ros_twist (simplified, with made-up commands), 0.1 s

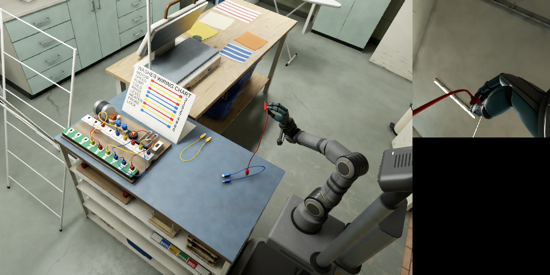R 425 -65 1379, 90 34 27, -34 13 93, 12, tips 12 25 104, 18 49 105, 4 50 105. Base. Camera 223 885 2156, 30 -61 -73, -83 -54 12

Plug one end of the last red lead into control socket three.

twist: {linear: {x: -0.016, y: 0.016, z: 0.085}, angular: {x: 0.42, y: -0.19, z: -0.07}}
gripper: {position: 0.000}
thumb: {thumb_x: 0.000, thumb_y: 0.000, thumb_z: 0.000}
index: {index_x: 0.000, index_y: 0.000, index_z: 0.000}
middle: {middle_x: 0.000, middle_y: 0.000, middle_z: 0.000}
cmd_vel: {linear: {x: 0.000, y: 0.000}, angular: {z: 0.00}}
